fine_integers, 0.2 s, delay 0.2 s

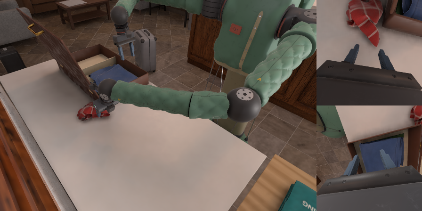R 586 -429 222, 0 18 -98, 100 0 0, 60. L 858 -279 76, 0 -44 -90, -100 0 -1, 57. Base. Camera 1146 394 736, -52 -53 -67, -72 69 1
58610,-42888,22213,-21319,-21292,-1952,5976,85775,-27869,7552,19665,-19722,4640,5674,0,0,0

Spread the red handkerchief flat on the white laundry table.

58616,-42865,22219,-21317,-21290,-1949,5976,83691,-30388,5092,20208,-20307,3822,5674,10,13,0
